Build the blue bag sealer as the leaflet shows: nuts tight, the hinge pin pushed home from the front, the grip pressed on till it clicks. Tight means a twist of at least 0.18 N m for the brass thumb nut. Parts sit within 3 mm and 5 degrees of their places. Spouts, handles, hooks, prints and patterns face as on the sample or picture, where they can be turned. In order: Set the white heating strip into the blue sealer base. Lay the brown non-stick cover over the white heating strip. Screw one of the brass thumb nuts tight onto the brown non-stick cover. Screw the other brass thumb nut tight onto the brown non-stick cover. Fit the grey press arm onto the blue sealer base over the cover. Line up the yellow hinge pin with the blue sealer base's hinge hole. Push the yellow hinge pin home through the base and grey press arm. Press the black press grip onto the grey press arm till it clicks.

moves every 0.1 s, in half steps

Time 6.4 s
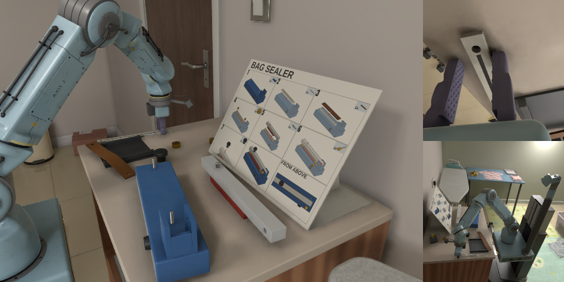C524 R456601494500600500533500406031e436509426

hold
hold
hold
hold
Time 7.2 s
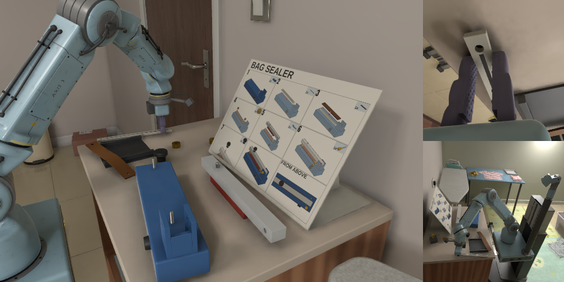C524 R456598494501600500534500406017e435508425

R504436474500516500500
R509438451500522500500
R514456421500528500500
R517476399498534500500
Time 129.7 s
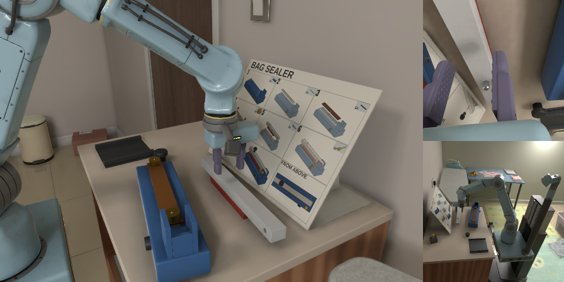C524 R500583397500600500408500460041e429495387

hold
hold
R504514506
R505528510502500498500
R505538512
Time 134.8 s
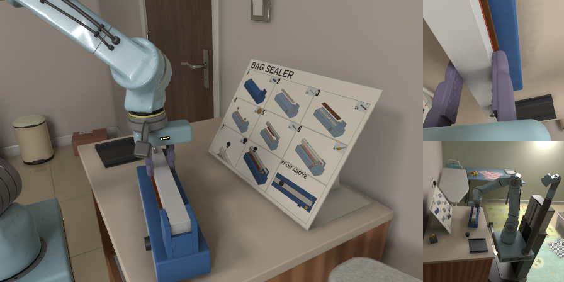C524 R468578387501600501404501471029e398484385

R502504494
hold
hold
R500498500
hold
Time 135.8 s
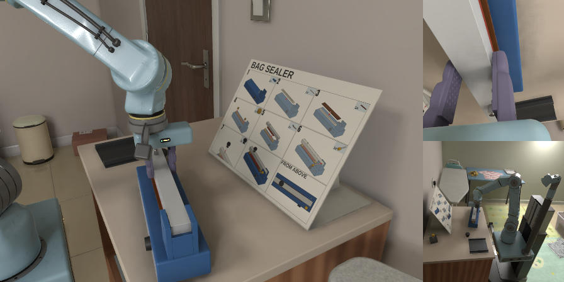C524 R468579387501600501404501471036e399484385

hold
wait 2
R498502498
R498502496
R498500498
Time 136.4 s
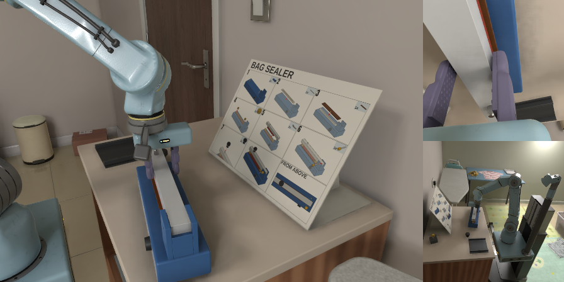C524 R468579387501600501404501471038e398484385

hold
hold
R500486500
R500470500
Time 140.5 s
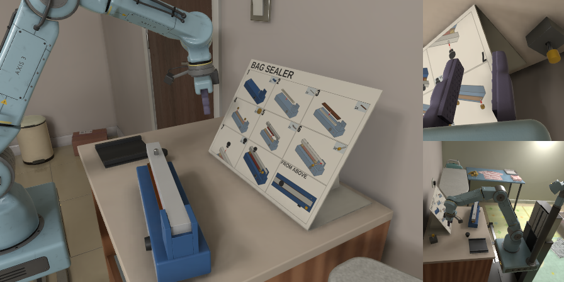C524 R494571466512599499503501600031e416497432

R558516584500586494500
R558518584498582494500
R554520582496574494500
R549520572498560496500
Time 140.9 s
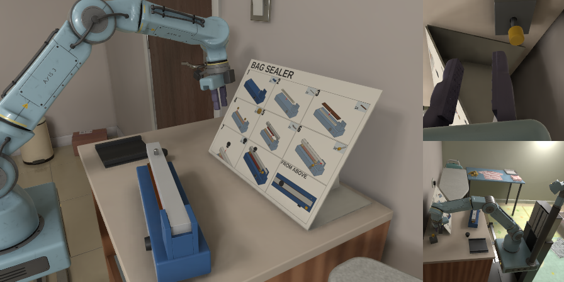C524 R506575485513599490557501582031e427512450

R540518555500546498500
R527520538500530498500
R514518523500516498500
R505508508
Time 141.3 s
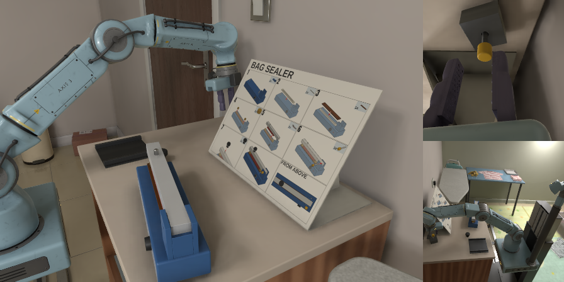C524 R512579492512599487573500569031e434525459

R502502502500502500500
hold
hold
R507510486
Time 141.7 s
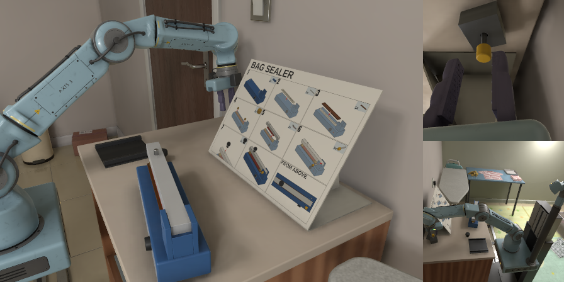C524 R512579492512599487573500568031e434525459

R514522477500498498500
R514534477
R507538484
R503536490
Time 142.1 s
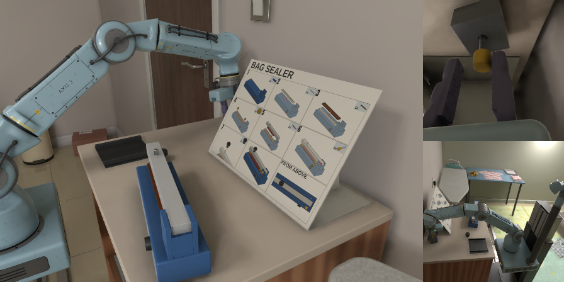C524 R514587487512598487573500569031e435525458

R498526494
R496514498
hold
R500500500
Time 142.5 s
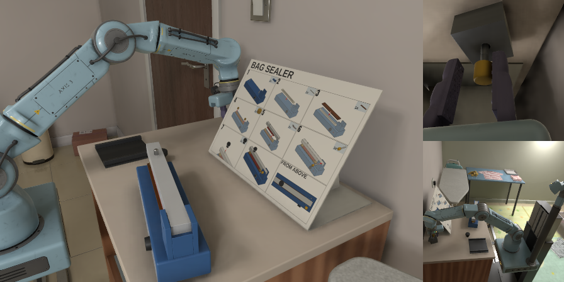C524 R514589487512598487573500569031e435525458

hold
hold
hold
R500500500500500500469
hold
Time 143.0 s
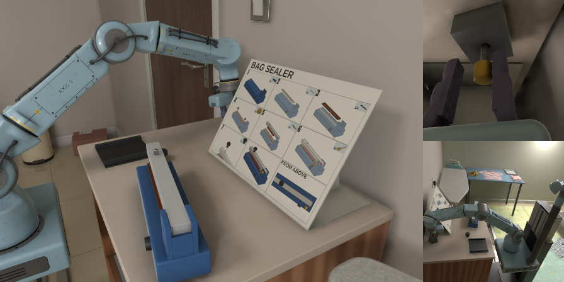C524 R514589487512598487573500569029e435525458

hold
hold
hold
hold
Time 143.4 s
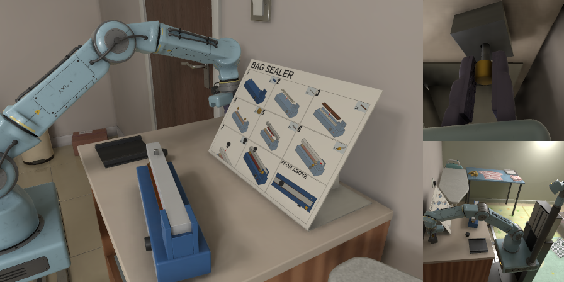C524 R514589487512598487573500569016e435525458

hold
hold
R500492500
R500476500
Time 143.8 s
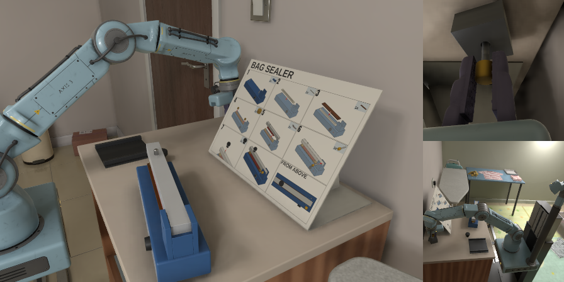C524 R514588487512598487572500569016e435525458

R500462500
R502452500
R502440500504504502500
R500424502510510505500
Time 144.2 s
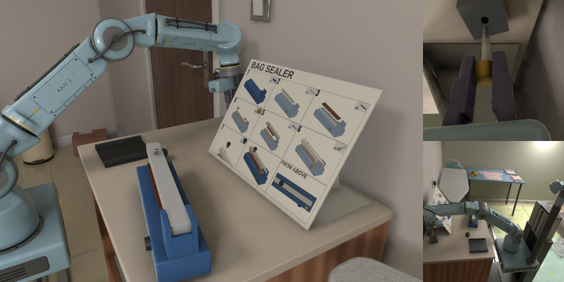C524 R514576487511599489574499567016e435524456

R494412496514516507500
R489410485516520507500
R480424465518520507500
R466444439522522508500
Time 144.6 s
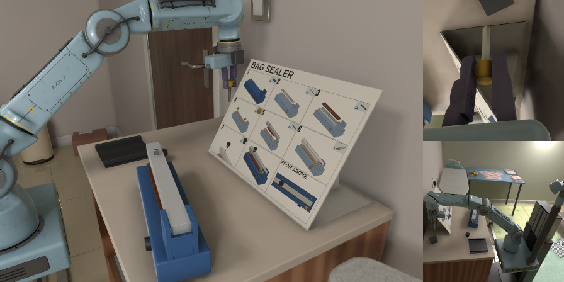C524 R510559482505600500583495555016e435519450

R458464419524524508500
R454480413524526508500
R456492413524528506500
R456496411526528504500
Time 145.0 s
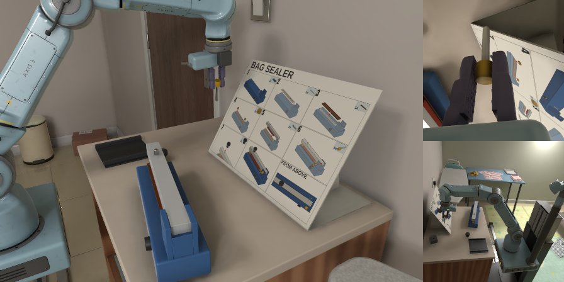C524 R501555463503598518593490536016e422502435

R454498409528530502500
R456500411528530500500
R456498411528530498500
R460498411528532496500
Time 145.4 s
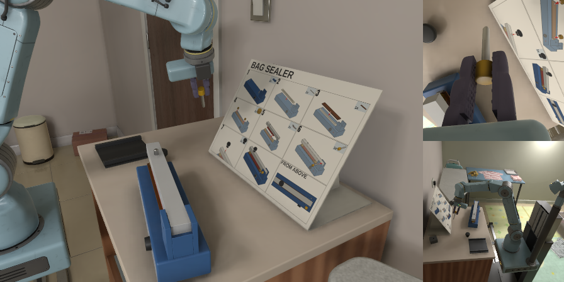C524 R491555443511592538598484511016e408491421

R462498409528532494500
R462496407529532492500
R464496407529532488500
R466496407527532486500
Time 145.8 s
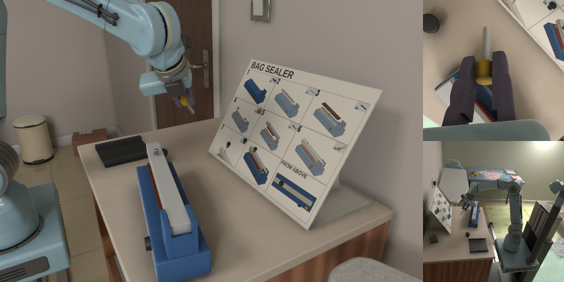C524 R483554423529580552596477483016e395486410

R469496406525532486500
R471496406525532484500
R471496404523532482500
R473496402521530479500
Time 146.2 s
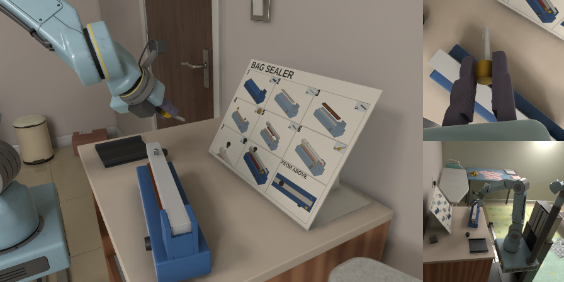C524 R476553401552565556585471456016e385484404

R475496400520530479500
R475496398518532477500
R477496400516530477500
R477498398514528477500
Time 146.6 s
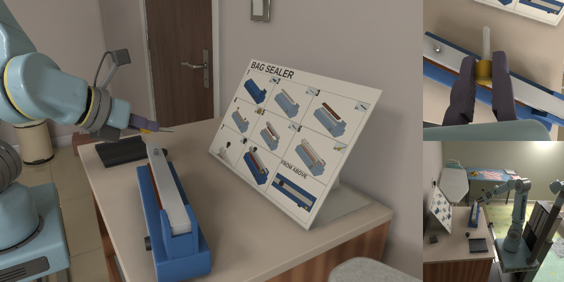C524 R471552379573547549567465434016e383484401

R479504396512528477500
R477510398510528477500
R479526400510526479500
R481540406508524478500
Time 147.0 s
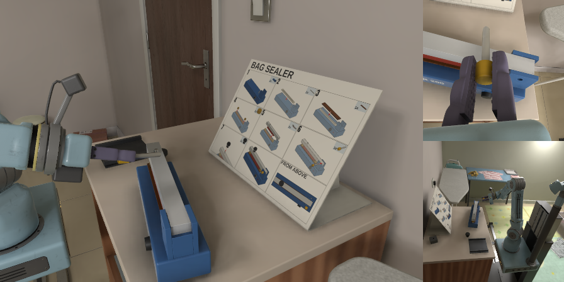C524 R466556357588530536546461420016e392486395

R483558423505522480500
R488572443503520482500
R494570466501516486500
R497556484501512490500
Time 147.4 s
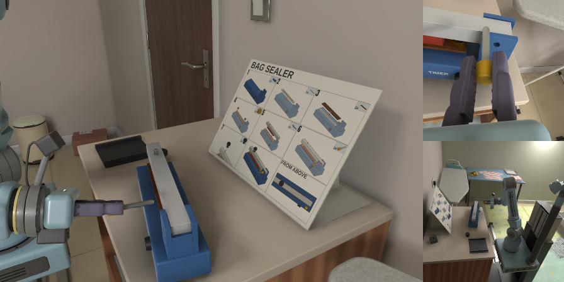C524 R464571346595518524529458414016e408494382

R498532496500506494500
R500514500
hold
R500500502
hold
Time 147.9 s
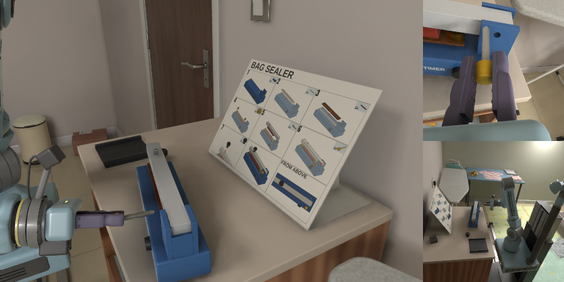C524 R464574346596516522527457414016e412497378

hold
R505510490
R511520481
R515522481500498500500
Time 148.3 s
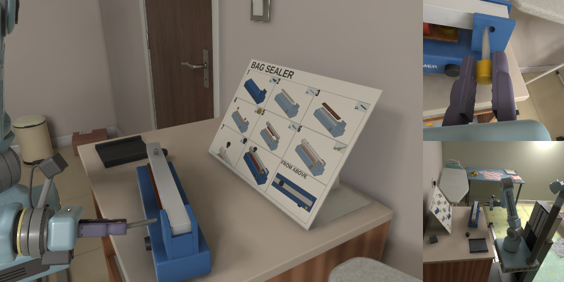C524 R465576343596516523528458414016e414498376

R517514491
R514506497
R510502501
R506502502514500503500
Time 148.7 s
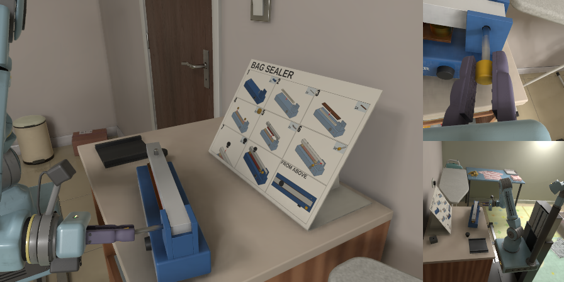C524 R468578343596516523528458413016e417501374

R504502502531500510500
R504504500555500518500
R506506502579498524500
R506506502594498529500
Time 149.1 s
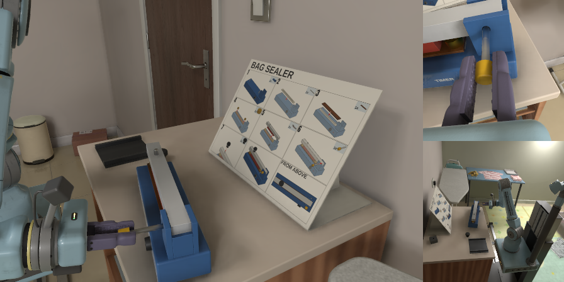C524 R468578343593517532531507405016e419502373

R506506504600498531500
R504506506598498529500
R504506506592500527500
R502504506571500521500
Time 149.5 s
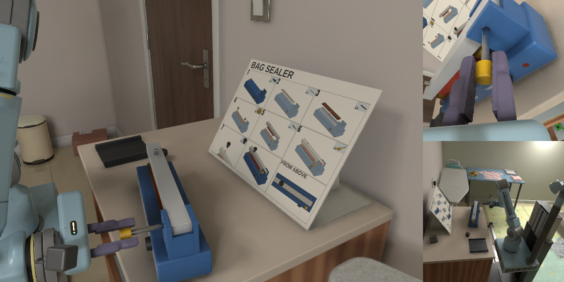C524 R468580343590510542523571433016e423507368

R504502504545498513500
R504500502512498505500
R504498502480500495500
R504496500449502484500
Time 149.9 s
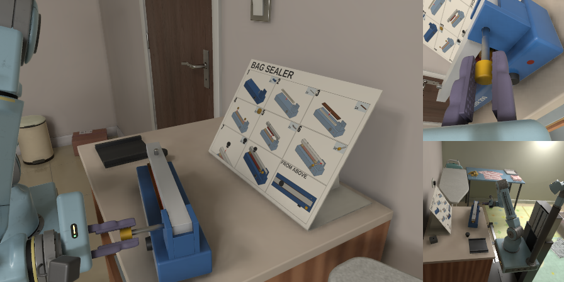C524 R468580343590510542523571434016e423508368

R504496500423500477500
R506494500404500471500
R506494500394500466500
R504494500398500469500
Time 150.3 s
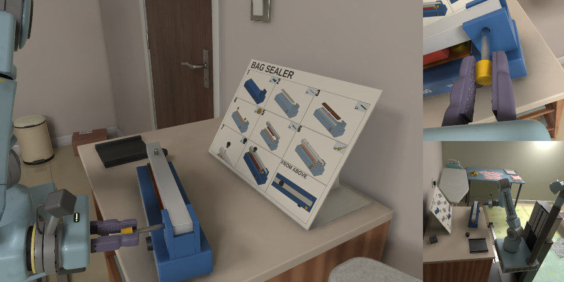C524 R469578343594516531531505405016e420503372

R504494502408500473500e488484521
R504494502429502479500
R504496502453500487500
R502498502474500492500
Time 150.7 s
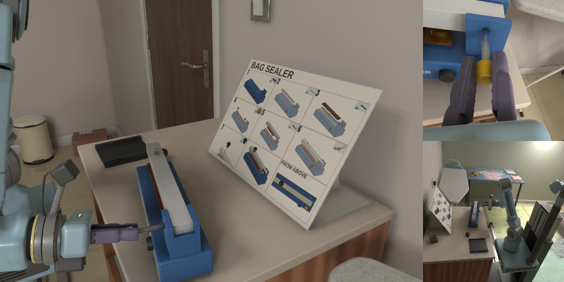C524 R469577343596516524528459413016e418501375

hold
hold
R502500500500500500510
hold
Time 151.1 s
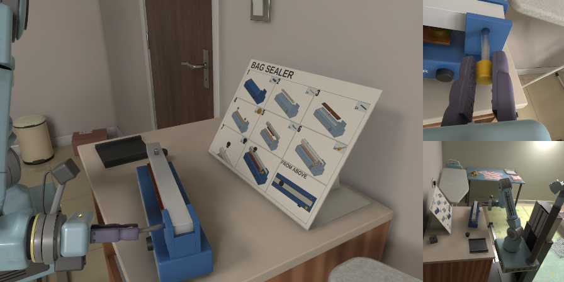C524 R469577343596516523527457414020e417501375

hold
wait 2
R502500500
R502498498
hold
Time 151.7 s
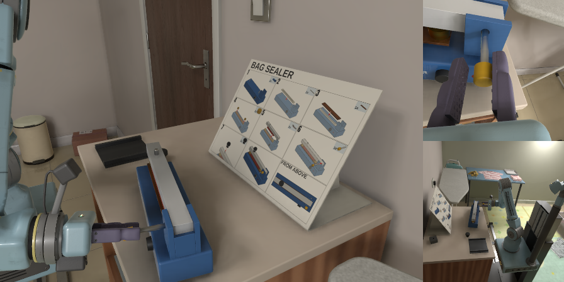C524 R470577343596516523528457414026e418501375

hold
hold
R486492499500500500540
R472484498500500500540
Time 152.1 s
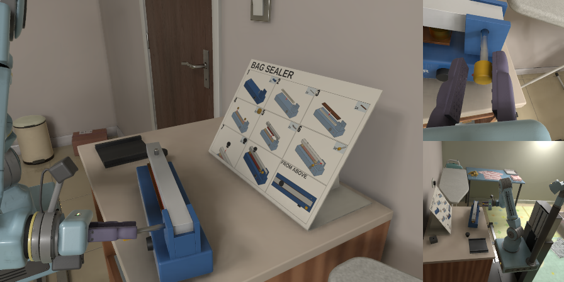C524 R467576343596516523528457414030e417500375

R466476498500498502540
R472474500500494506538
R486472505495482518500
R501476508490470531500
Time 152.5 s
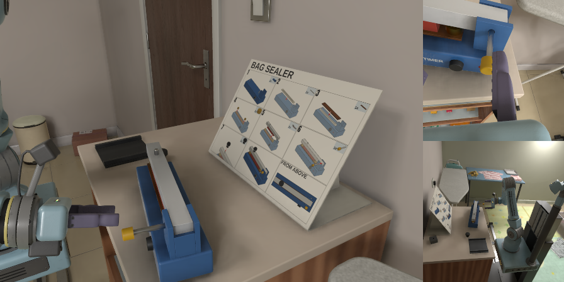C524 R463570343591526531540458418072e410496378

R515484511483460543500
R521492514474454550500
R525498514466452550500
R525500512459452545500
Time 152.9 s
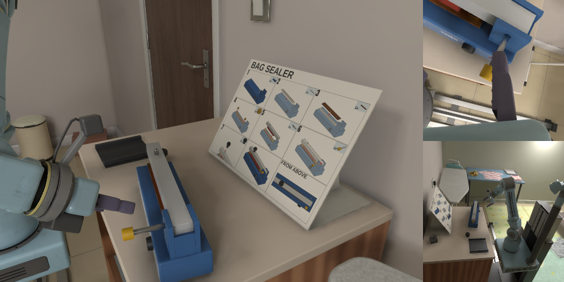C524 R467569346561563548577465447072e410494385

R523502510453450539500
R522500508450450533500
R524500506446452526500
R528498506445452518500
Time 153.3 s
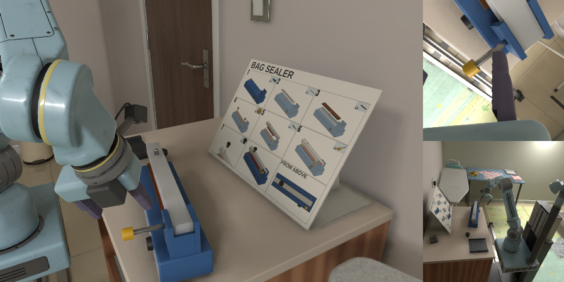C524 R473569347527590533596474492072e414494392

R532498504447454510500
R532500502450458504500
R526504504462470501500
R516506503476482498500
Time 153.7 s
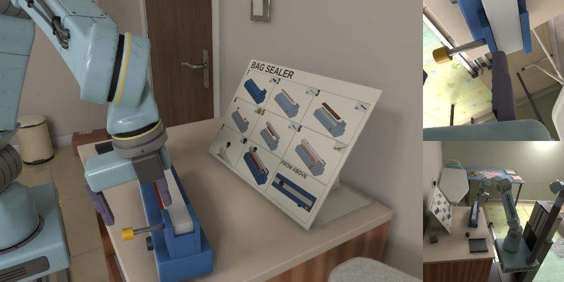C524 R479569348518598509594480526072e416494399

R508506501488492499500
hold
R500500500500500500500
hold
R500502500
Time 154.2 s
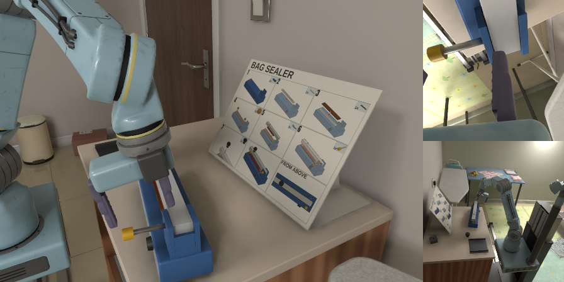C524 R479569348519598506594481529072e416494400

R498512500500502498500
R498522500500504496500
R498526500502504496500e508504503
R500524500502504496500
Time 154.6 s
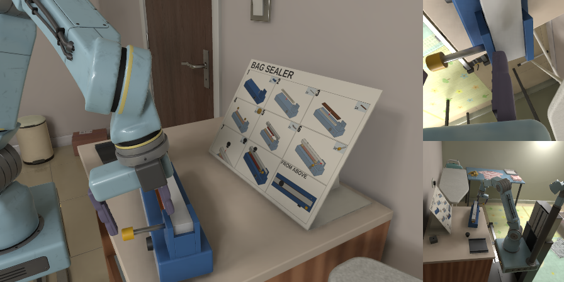C524 R479573348521598506594478527072e416494401

R502520500500502498500
R500516500
R500518500
hold
hold
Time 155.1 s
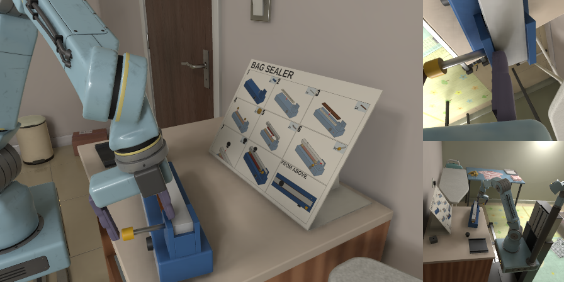C524 R479574348523597506594477526072e417494401

R502518500505500488460
R502518500508500474460
R502518500508500474460
R502516500505500484500
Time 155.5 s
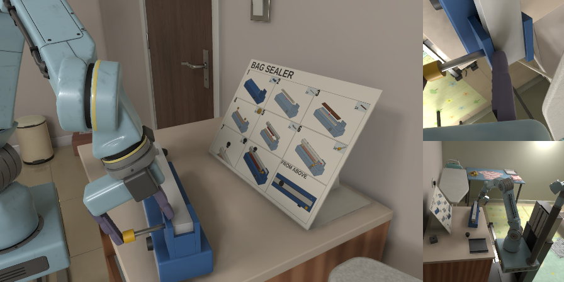C524 R479574348537592510589462525067e412492398

R502516500503500492500
hold
hold
hold
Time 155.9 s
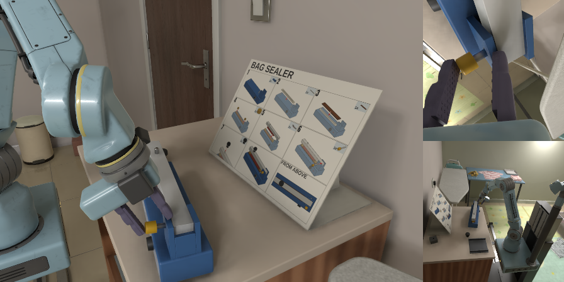C524 R479574348541591510587458524036e410492397

hold
hold
R502506500497496512522
R502496500494494524500
R508494503492494528500
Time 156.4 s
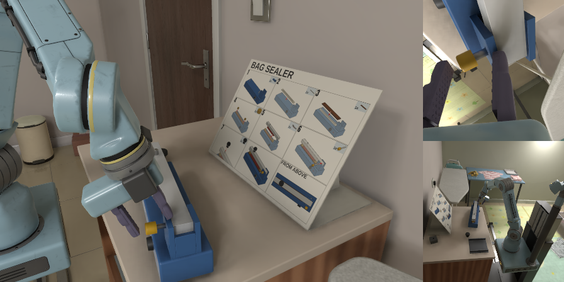C524 R479574348533594510590466527048e412493398

R512496503492496526500
R510500503495498516500
R504506500
R498506500
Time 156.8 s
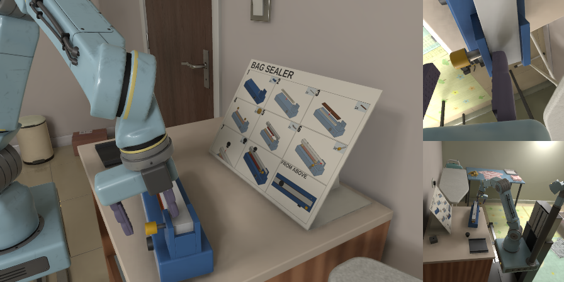C524 R481574348521598506593478530058e417495400

hold
R500502500
hold
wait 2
R500504500502498500460
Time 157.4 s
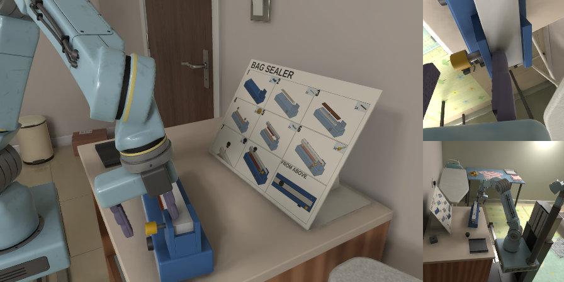C524 R481575348521597507593478530058e418495400

R500506500502498500460
R498506500500500498460
R496504500500500496468
R498504500502500494500
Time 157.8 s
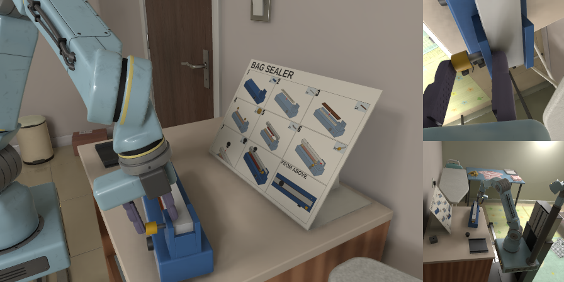C524 R480575348523597507592476530038e417495400

R498502500503500492500
R498502500502500494500
R498502500502500496500
hold
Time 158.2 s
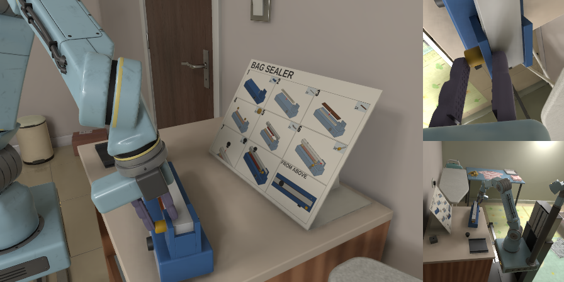C524 R480575348527596509591472530025e416494399

R498502500502500498500
hold
hold
R498502500500500498500
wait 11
